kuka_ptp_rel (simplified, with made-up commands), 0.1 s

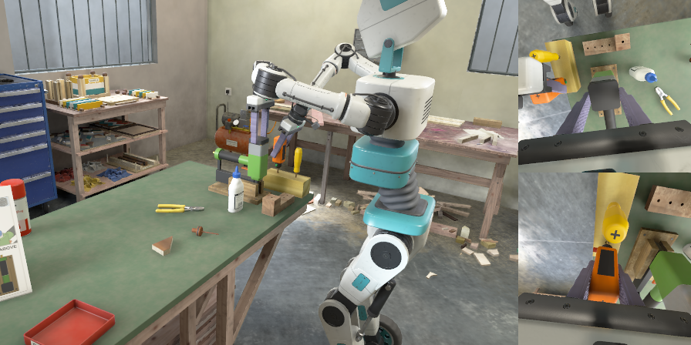R joints 116 18 -127 112 76 -57 101, 490 -80 906, 42 -2 -91, 5 100 0, 42. L joints 104 20 -96 82 -77 90 -121, 501 71 1001, 0 0 -100, 5 100 0, 59. Torso joints 360. Base. Camera -213 1430 1429, 43 -83 -35, -88 -48 5

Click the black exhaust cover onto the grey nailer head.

R: PTP_REL {A1 -0.20, A2 -0.02, A3 0.01, A4 -0.19, A5 0.02, A6 0.16, A7 -0.13}
R: GRIP(74.8)
L: PTP_REL {A1 0.10, A2 0.07, A3 -0.05, A4 0.39, A5 -0.26, A6 -0.17, A7 0.22}
L: GRIP(70.6)
